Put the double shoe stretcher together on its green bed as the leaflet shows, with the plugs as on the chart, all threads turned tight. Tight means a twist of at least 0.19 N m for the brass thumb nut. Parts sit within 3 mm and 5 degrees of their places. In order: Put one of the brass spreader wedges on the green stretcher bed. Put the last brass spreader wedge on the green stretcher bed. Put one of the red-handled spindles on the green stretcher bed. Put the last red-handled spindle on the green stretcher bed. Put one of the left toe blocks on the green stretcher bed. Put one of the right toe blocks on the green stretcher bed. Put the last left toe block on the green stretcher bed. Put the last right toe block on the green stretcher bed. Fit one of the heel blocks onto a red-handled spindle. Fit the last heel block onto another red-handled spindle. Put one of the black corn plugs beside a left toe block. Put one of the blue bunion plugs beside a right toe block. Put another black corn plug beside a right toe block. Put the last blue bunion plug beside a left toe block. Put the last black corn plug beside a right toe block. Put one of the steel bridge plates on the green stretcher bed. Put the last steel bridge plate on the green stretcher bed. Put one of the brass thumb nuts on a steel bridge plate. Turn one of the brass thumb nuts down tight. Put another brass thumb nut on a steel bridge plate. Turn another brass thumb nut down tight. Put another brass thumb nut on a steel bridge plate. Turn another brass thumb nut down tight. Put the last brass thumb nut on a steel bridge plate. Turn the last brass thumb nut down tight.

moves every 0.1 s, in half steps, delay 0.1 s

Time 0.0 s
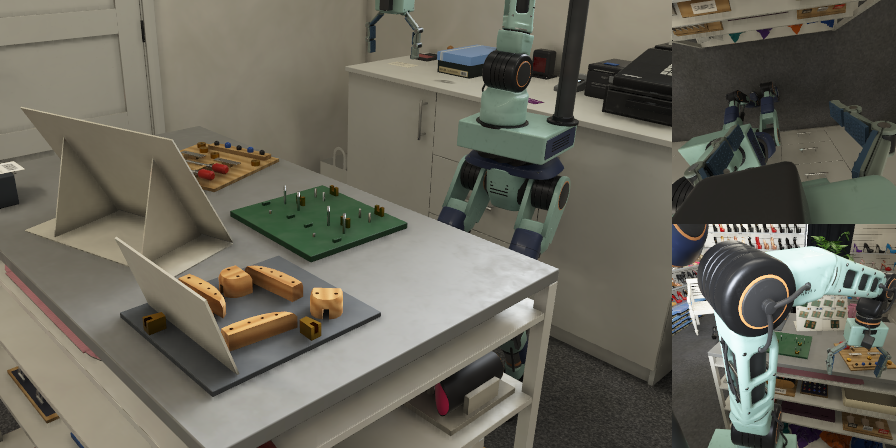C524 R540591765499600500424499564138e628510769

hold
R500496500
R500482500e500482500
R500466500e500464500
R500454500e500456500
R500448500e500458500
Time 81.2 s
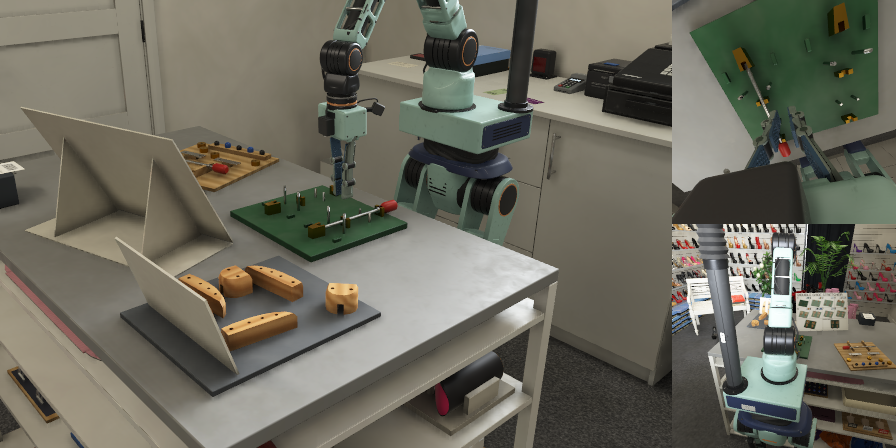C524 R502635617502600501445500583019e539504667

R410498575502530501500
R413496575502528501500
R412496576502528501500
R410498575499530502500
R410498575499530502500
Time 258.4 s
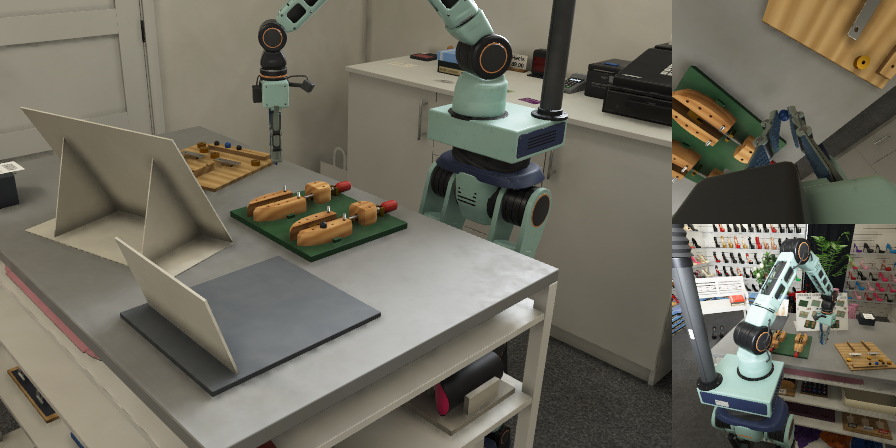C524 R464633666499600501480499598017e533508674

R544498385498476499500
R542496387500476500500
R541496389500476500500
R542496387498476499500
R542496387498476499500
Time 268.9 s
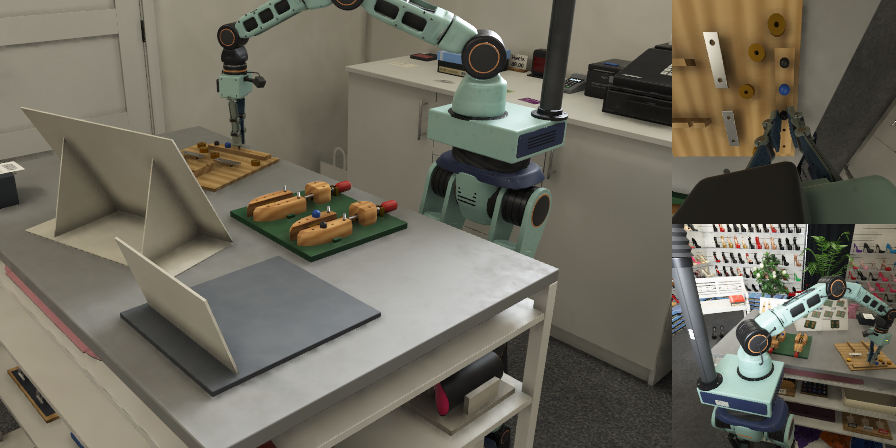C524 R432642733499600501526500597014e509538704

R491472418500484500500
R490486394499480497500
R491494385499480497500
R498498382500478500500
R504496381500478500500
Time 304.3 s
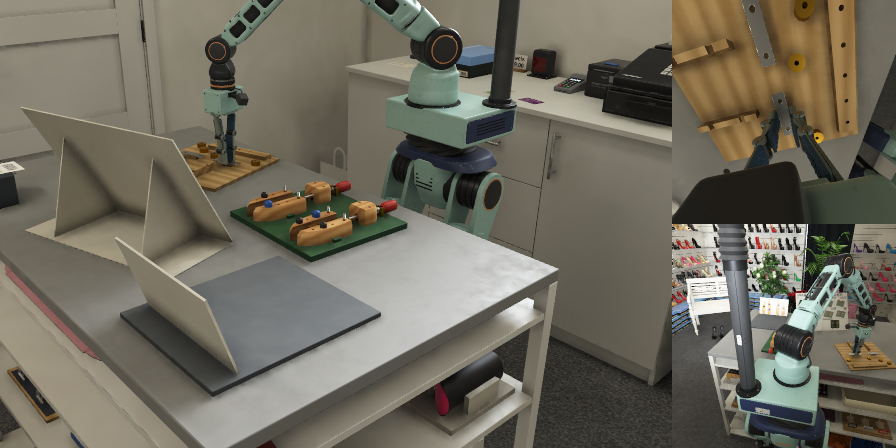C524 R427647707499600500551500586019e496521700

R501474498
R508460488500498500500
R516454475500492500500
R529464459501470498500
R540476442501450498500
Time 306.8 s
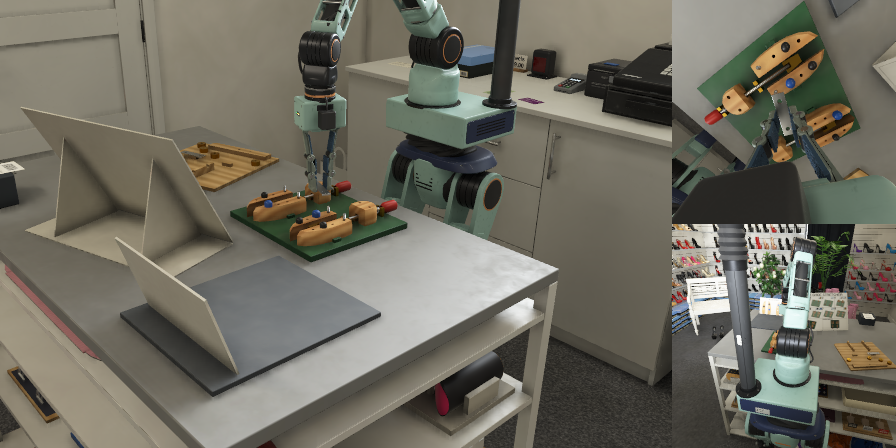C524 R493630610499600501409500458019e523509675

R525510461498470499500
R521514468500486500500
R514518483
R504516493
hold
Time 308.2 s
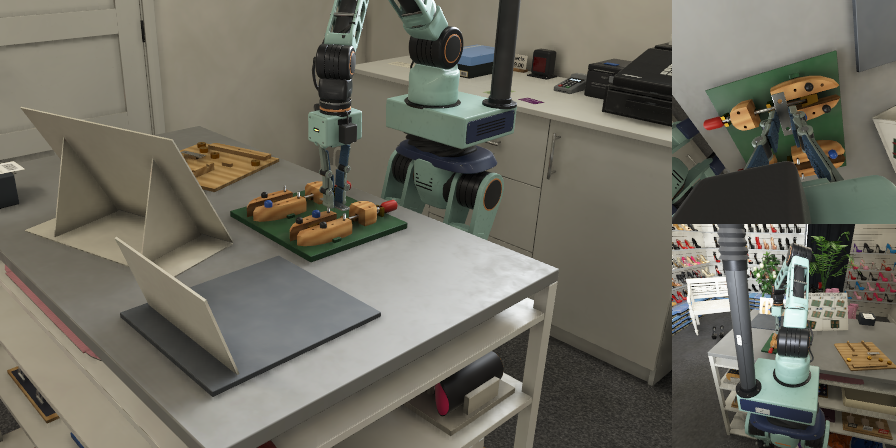C524 R499635600499600500422500437019e522514669

R506508499
R503508499
R500508500
R500510500
R500510500
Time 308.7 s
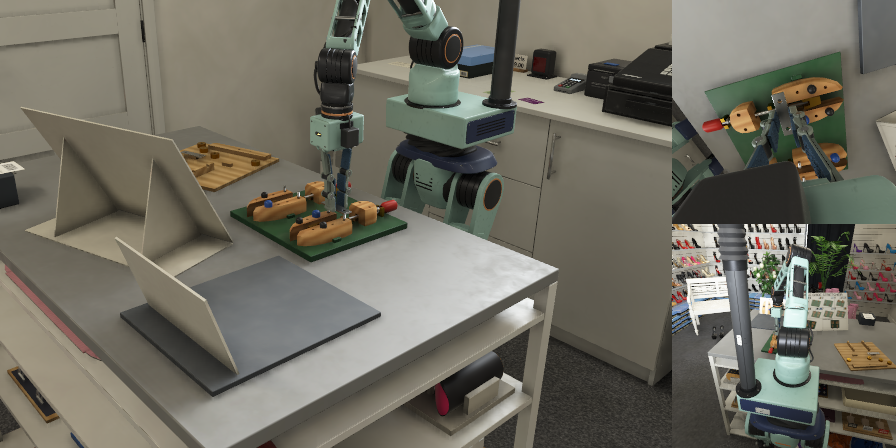C524 R500637600499600500423500437019e522514668

R500510500
R500510500
R500510500
R500508500
R500508500
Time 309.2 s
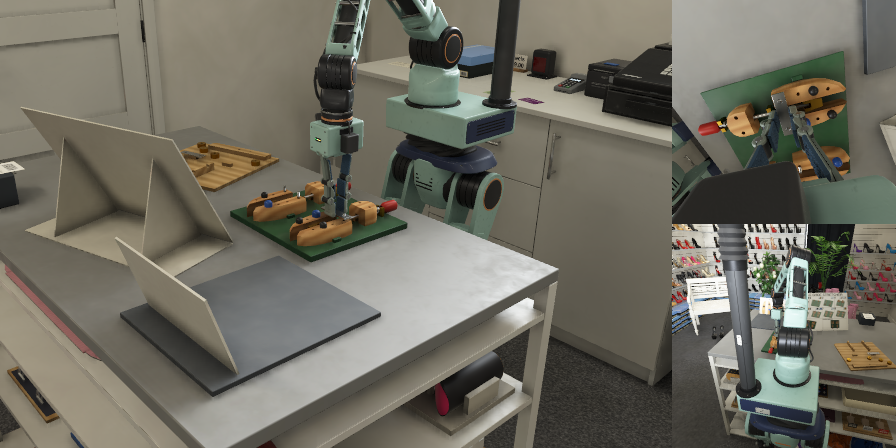C524 R500640600499600501423500437019e521516667

R500510500
R500510500
R500500500
hold
hold
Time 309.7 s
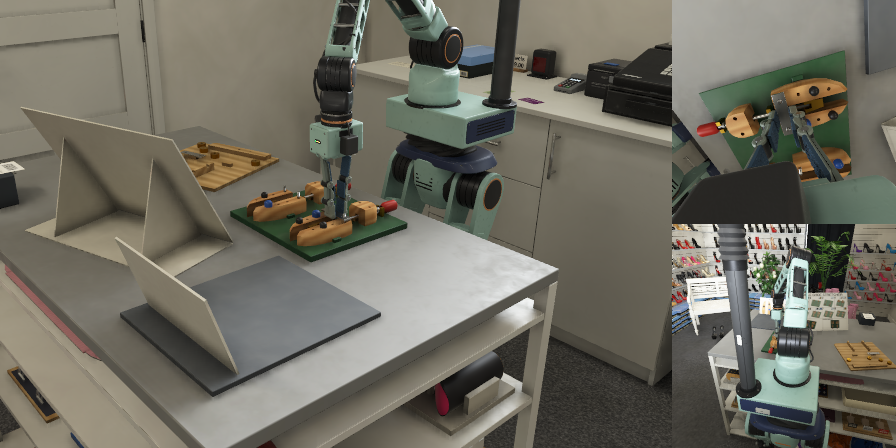C524 R500640600500600500423500437019e521516666

hold
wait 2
R498500499502500501500
R496500499
R501500498
R506500499
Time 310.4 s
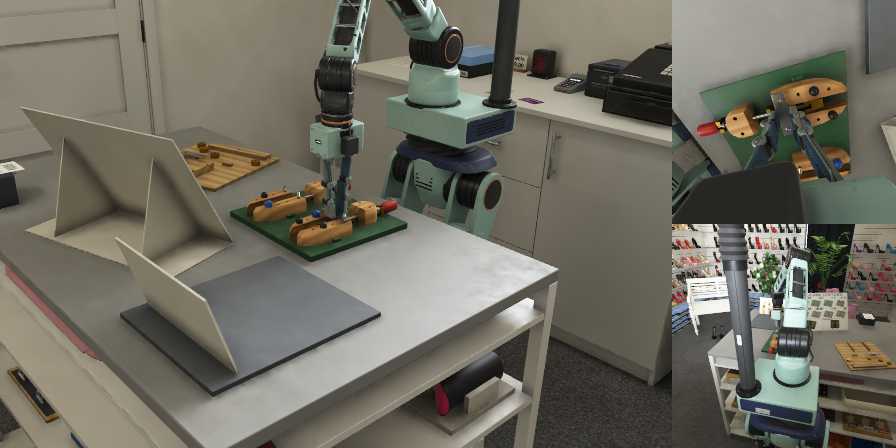C524 R500641600499600501423500437019e521517666

R502502497
R498502496
R497500501
R498500506
hold
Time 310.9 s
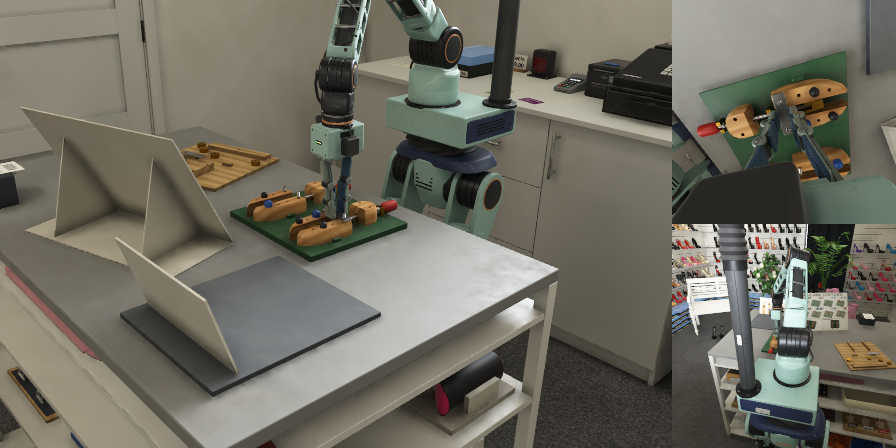C524 R500641600499600502423500436019e521517666

R496500502
R499502497
R502502494
R502500497
R499500502
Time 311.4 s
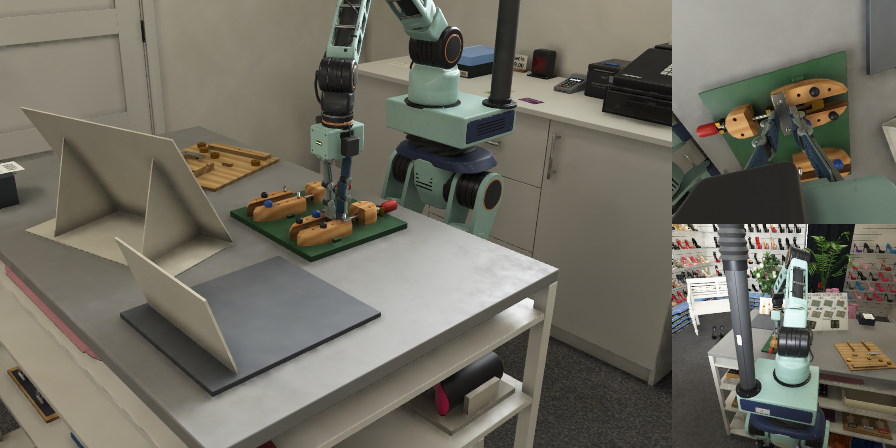C524 R500641600499600502423500437019e521517665

R499502502
hold
R500502500
hold
hold
R500504500500500500510
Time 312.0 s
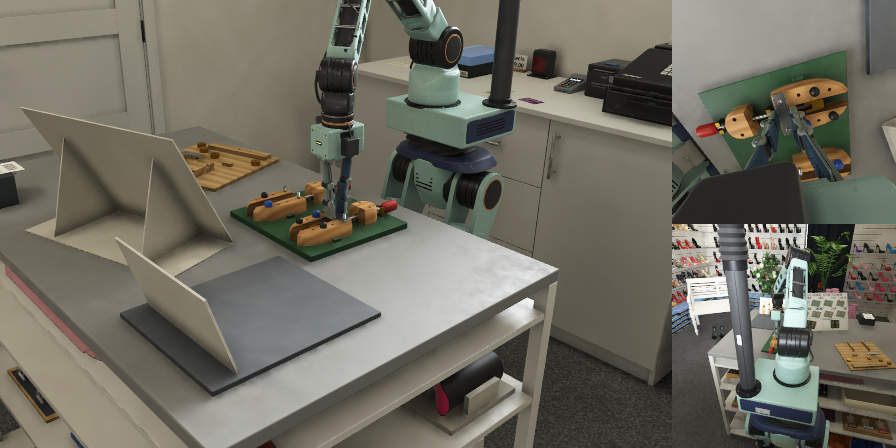C524 R500641600499600501423500437019e521517666

hold
hold
hold
R500496500
R500486500
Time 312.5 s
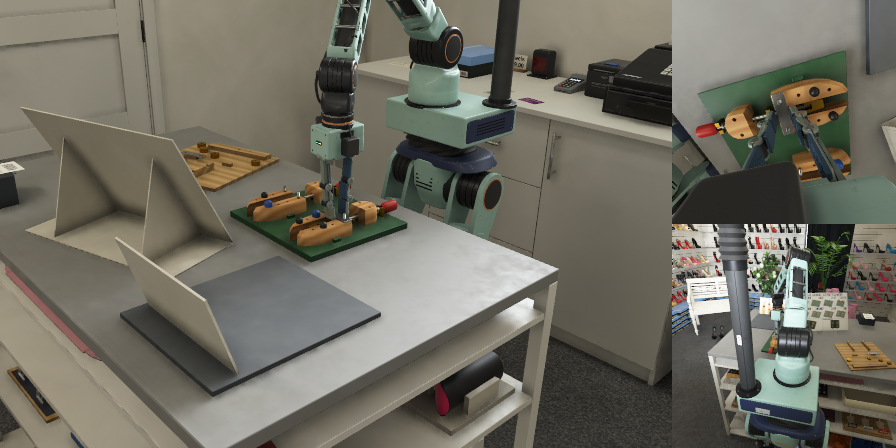C524 R500641600499600501423500437029e521517666

R496468502
R491450511
R480448527500510500500
R465462546500532500500
R448480566500550500504
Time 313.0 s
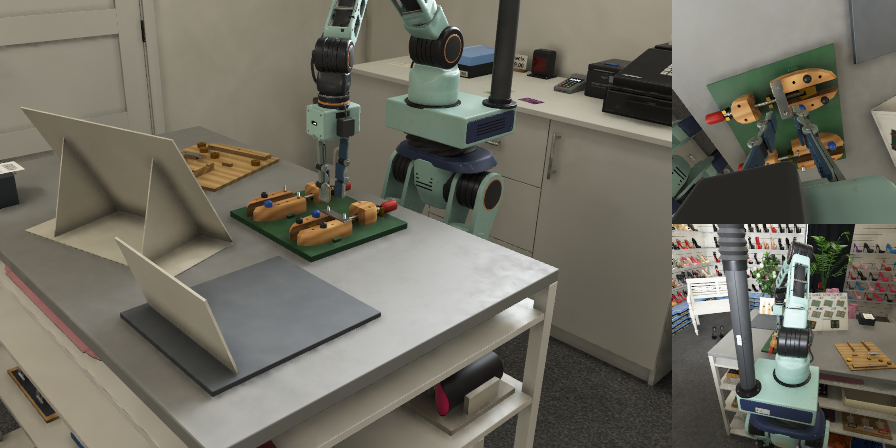C524 R497631604499600501419499442029e523512671

R433492581500558500500
R426500592501562498500
R422502595500564500500
R423502596502562501500
R423500596502562501500
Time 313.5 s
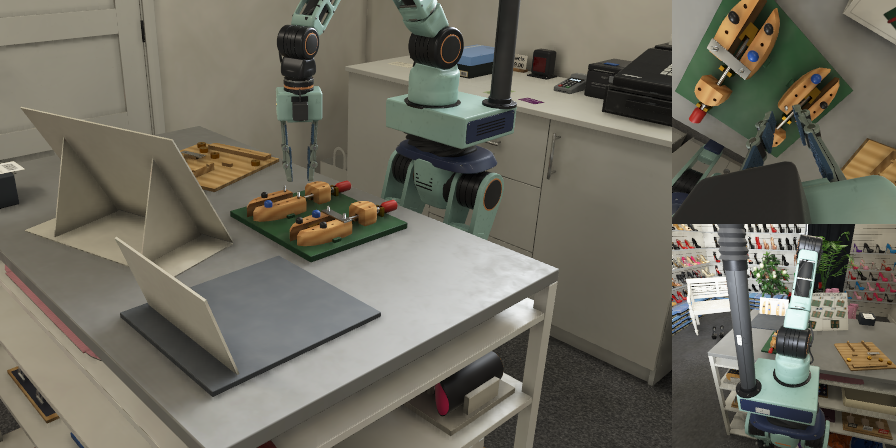C524 R478629628499600501400499495033e521506682

R423500596500562500500
R422500595500564500500
R424500591500562500500
R423502593502562501500
R425502594502562501500
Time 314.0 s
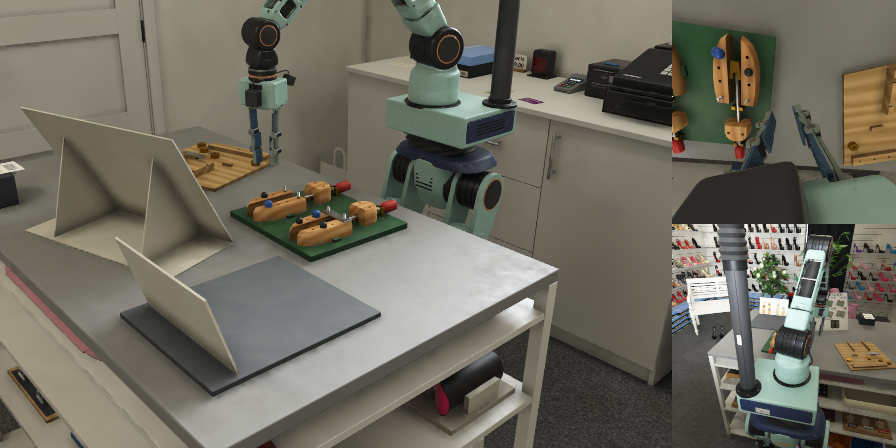C524 R457629654500600500414500552033e516505690

R423502596502562501500
R423500596500562500500
R423500593499562502500
R423502593501562503500
R422502595502562501500
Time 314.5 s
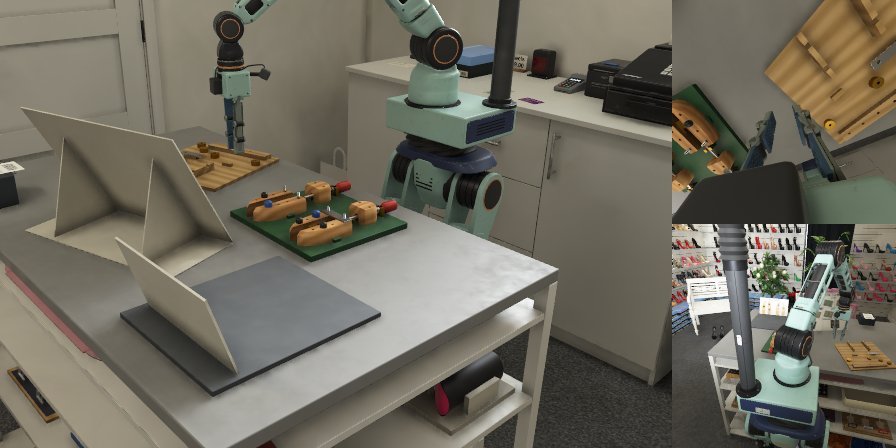C524 R435629680500600500458500591033e508510697

R422500595500562500500
R422502595500562500500
R423502596502564501500
R427502591501560503500
R432502582501558503500
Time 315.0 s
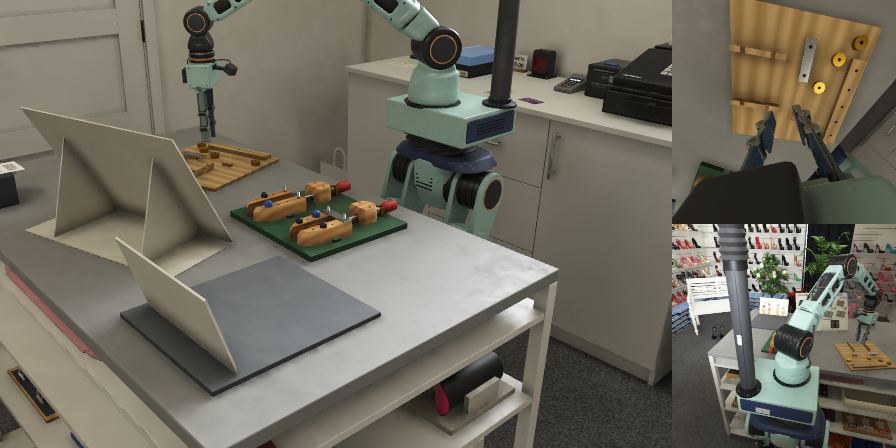C524 R414630706501600501517499599033e495521703

R446506565500552500500
R460510548502538501500
R468516539501522503500
R481518526501508503500
R491518513
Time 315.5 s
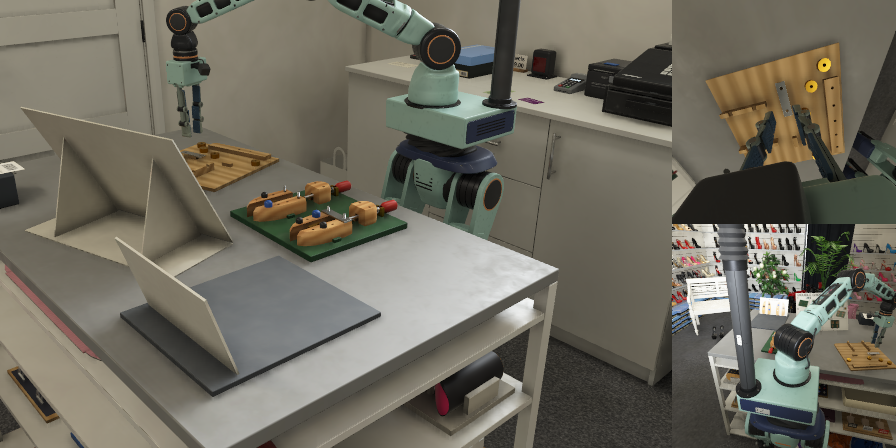C524 R402632721500600500551500586033e485534710

R497512501
R501508498500500500500
hold
R500500500
hold
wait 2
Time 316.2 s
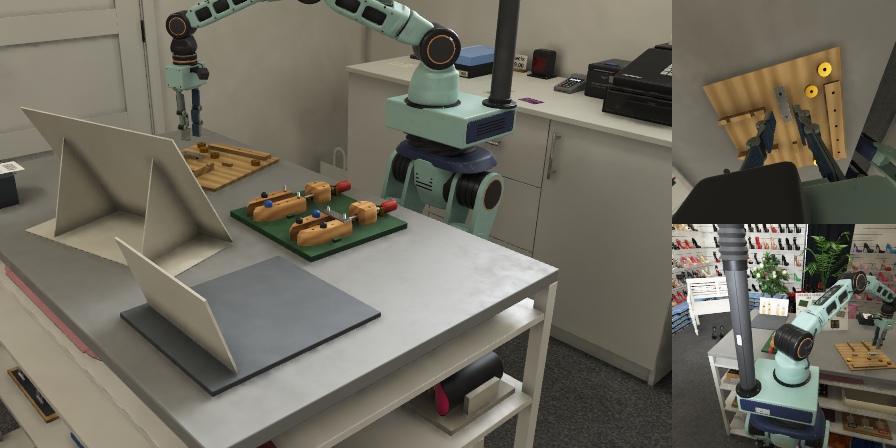C524 R401635722500600500551500586033e484536711

hold
R500510500
R500522500
R500532500
R498536499499500502500
R500538500
R500534500
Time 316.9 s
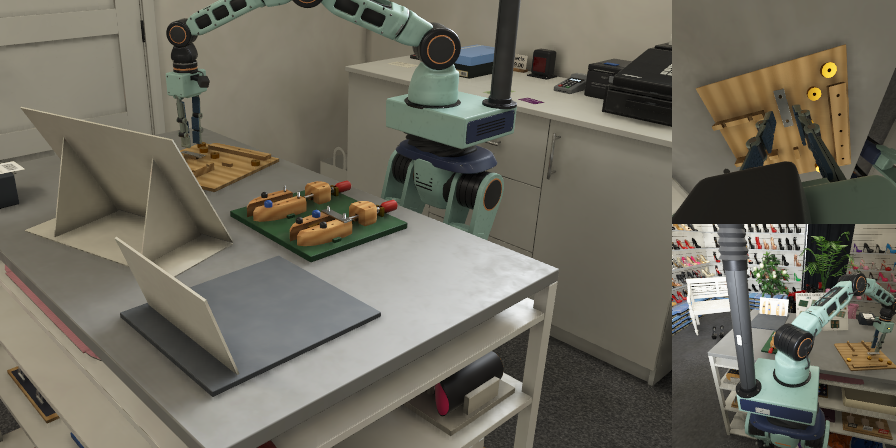C524 R401640722500600500551500586033e483539711

R500526500
R499516502
R499508502
R500504500
hold
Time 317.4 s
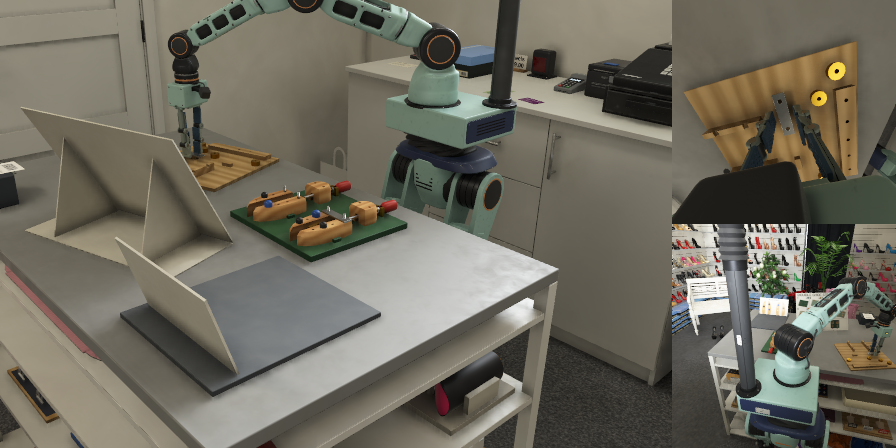C524 R401647722500600500551500586033e482542711

R500500500500500500477
hold
hold
hold
hold
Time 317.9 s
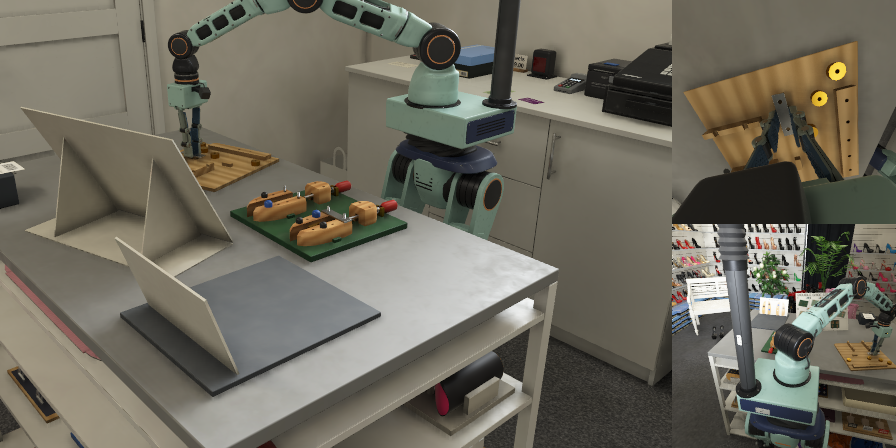C524 R401647722500600500551500586020e482542711

hold
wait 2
R500488500
R501474498
R509460489500496500500
R520456477500490500500
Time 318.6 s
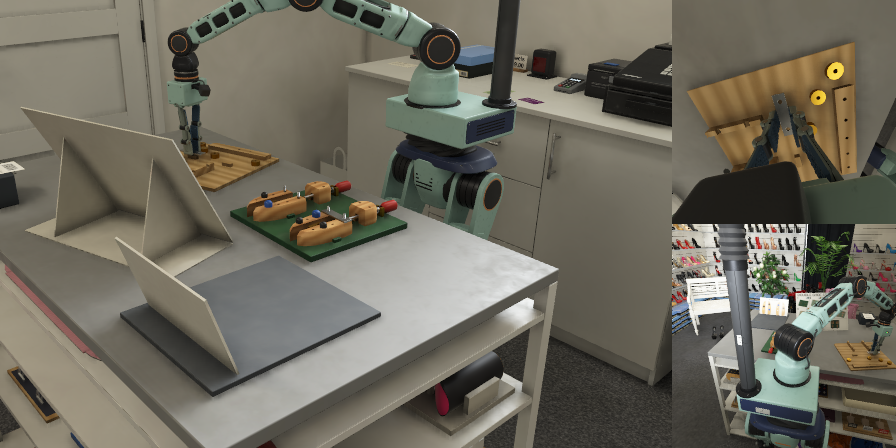C524 R401645722499600500551500586019e482540711

R528462464500472500500
R538476453501452498500
R549486439501438498500
R558490426500432500500
R563492422500432500500
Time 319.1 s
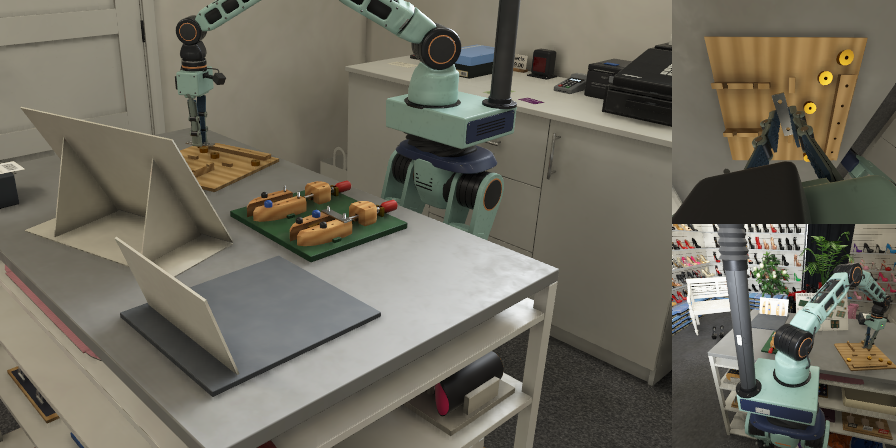C524 R410637711499600500520500598019e490527706

R562494423501432498500
R562494423501432498500
R563492422501432498500
R565492423499432497500
R562494426499434497500
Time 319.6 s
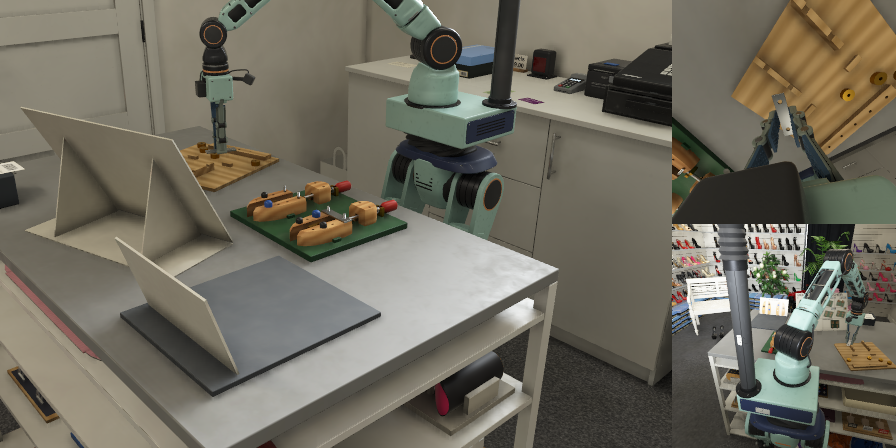C524 R427635689499600501456499590019e500515701

R562494423500432500500
R562494423500432500500
R565492423501432498500
R561492425501434498500
R562494423499432497500
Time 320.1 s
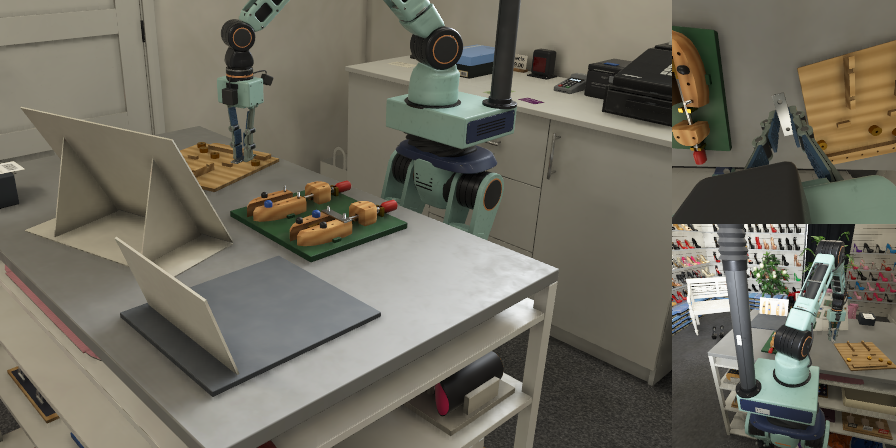C524 R444633669499600501411498545019e509509697

R561494425499434497500
R561494425499432497500
R562494423500432500500
R560494427500434500500
R555496433499436497500
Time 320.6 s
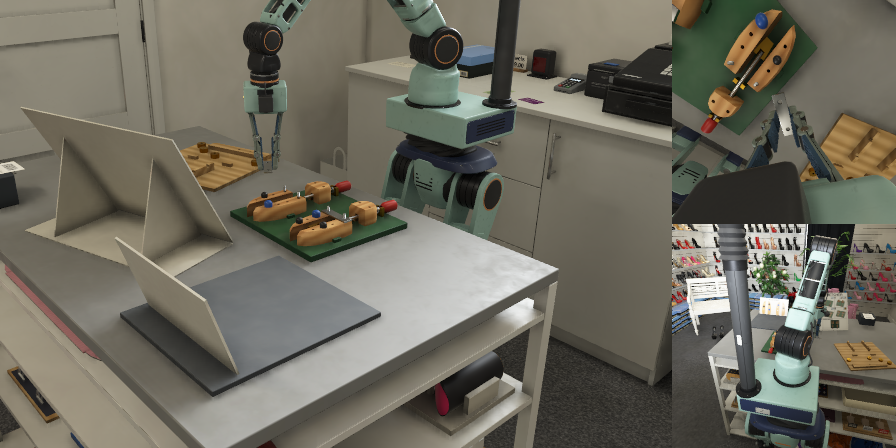C524 R461631647499600501402499482019e514506692

R543498445499442497500
R532502459498454499500
R526510467498470499500
R523516472500486500500
R515518481
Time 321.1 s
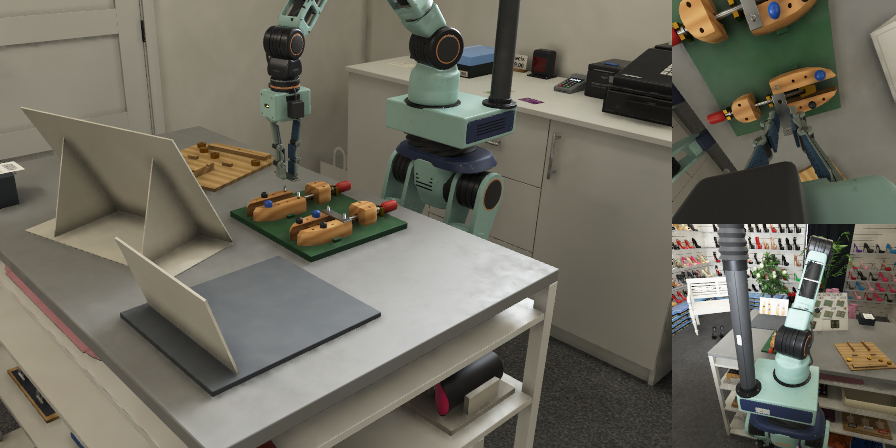C524 R473632633500600501421500438019e514507688

R506514494
R500508500
R499504502
hold
hold
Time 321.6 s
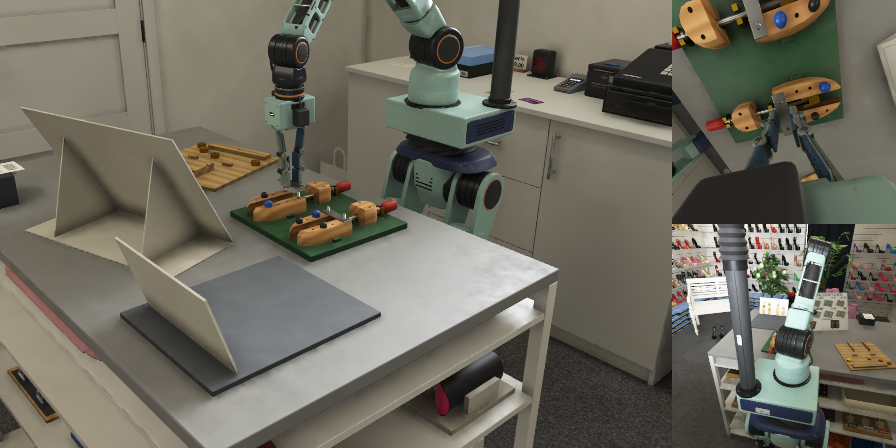C524 R475635631499600501422500437019e514509686

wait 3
R500502500
R500506500500498500500
R500510500498498499500
R500512500
R500510500
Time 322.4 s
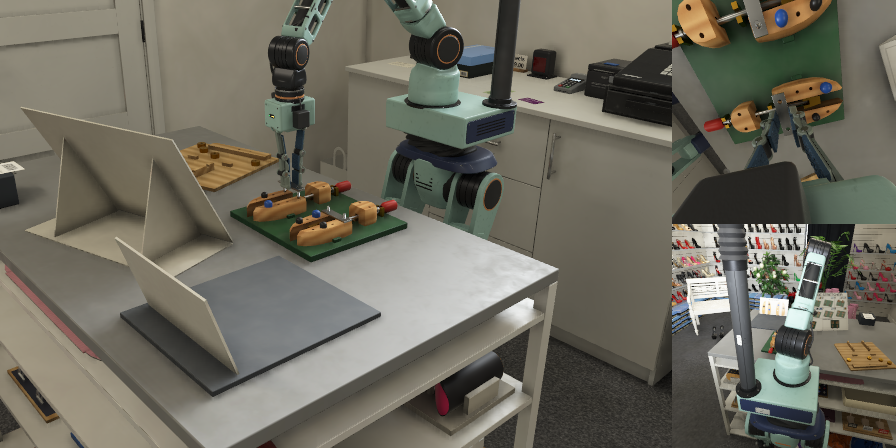C524 R475636631499600501423500436019e513509686

R500510500
R501510498
R500508500
R500508500
R500510500
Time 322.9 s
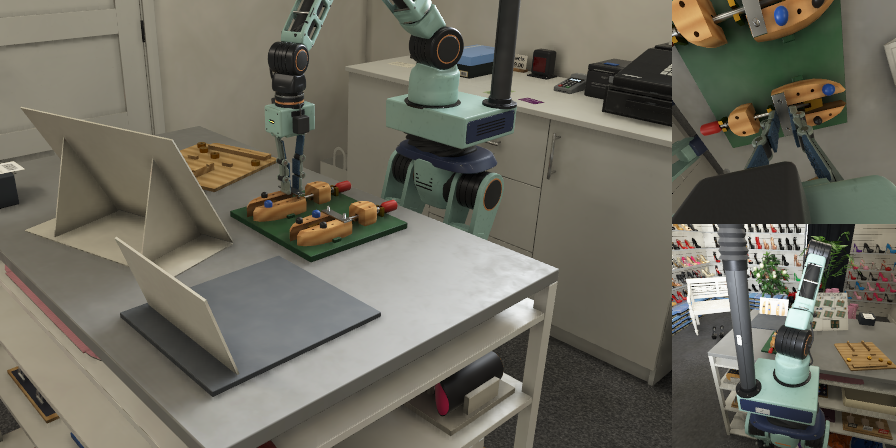C524 R475639631500600501423500436019e512510685

R500510500
R500510500
R500508500
R500500500
hold
